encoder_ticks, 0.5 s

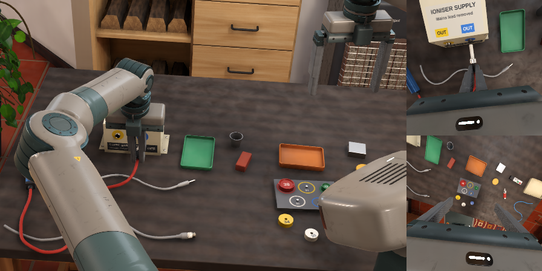R joints 121 24 -106 66 -63 98 -139, 700 -174 313, 0 0 -100, 0 -100 0, 128. L joints 102 27 -115 63 103 -67 23, 816 257 64, 21 -4 -98, -20 -98 0, 7. Torso joints 593. Camera -367 334 1015, 79 -16 -60, -16 -99 5
3420,2320,841,2805,1330,3163,464,128,3211,2351,744,2768,3222,1283,2305,7,593

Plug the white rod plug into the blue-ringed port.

3420,2320,841,2804,1330,3163,464,128,3206,2340,749,2744,3224,1279,2295,0,593
